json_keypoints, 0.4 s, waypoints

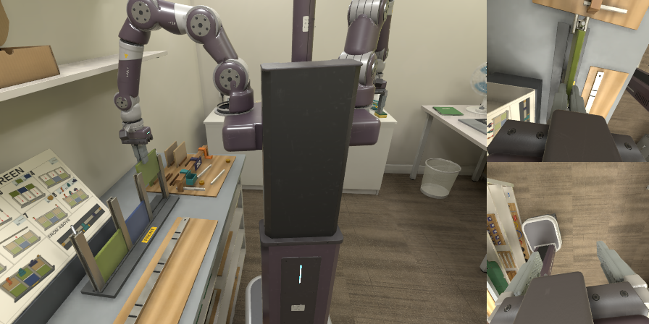R 296 -355 333, 0 0 -100, 0 -100 0, 94. L 82 540 257, 0 0 -100, -17 -99 0, 8. Base. Camera -781 145 683, 88 3 -47, 0 -100 -5
{"right": {"points": [296.1, -355.5, 453.0, 295.9, -298.3, 333.1, 295.9, -412.3, 332.9]}, "left": {"points": [81.3, 540.4, 377.0, 79.2, 526.0, 257.1, 83.9, 553.8, 257.0]}, "base": [0.0, 0.0, 0.000]}

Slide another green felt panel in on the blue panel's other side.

{"right": {"points": [296.1, -355.2, 453.0, 296.0, -298.2, 333.0, 296.0, -412.2, 333.0]}, "left": {"points": [81.7, 539.3, 277.9, 79.7, 526.2, 157.8, 84.3, 552.9, 157.9]}, "base": [0.1, 0.0, 0.000]}
